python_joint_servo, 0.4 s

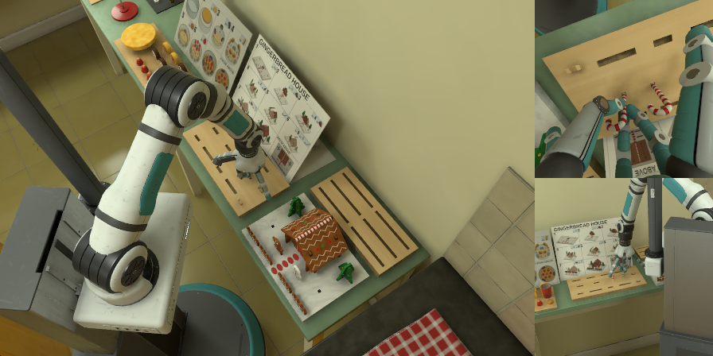R joints -64 51 106 15 21 -6, 261 467 67, -7 8 -99, 57 82 3, 3, tips 0 -9 147, 110 -36 132, 6 8 147, -6 8 147, -109 -36 133. Torso joints 865. Base. Camera 463 -302 1370, -9 50 -86, 99 9 -6
arm.servo_j([-1.117, 0.890, 1.846, 0.268, 0.372, -0.099])
arm.gripper.move(0.003)
arm.move_thumb(0.000, -0.009, 0.147)
arm.move_index(0.110, -0.036, 0.132)
arm.move_middle(0.006, 0.008, 0.147)
arm.move_ring(-0.006, 0.008, 0.147)
arm.move_little(-0.109, -0.036, 0.133)
torso.move(0.865)
base.move(0.000, 0.000, 0.000)

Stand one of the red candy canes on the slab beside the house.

arm.servo_j([-1.111, 0.832, 1.874, 0.250, 0.401, -0.085])
arm.gripper.move(0.000)
arm.move_thumb(0.000, 0.000, 0.141)
arm.move_index(0.100, -0.033, 0.139)
arm.move_middle(0.001, 0.000, 0.142)
arm.move_ring(-0.001, 0.001, 0.142)
arm.move_little(-0.098, -0.032, 0.140)
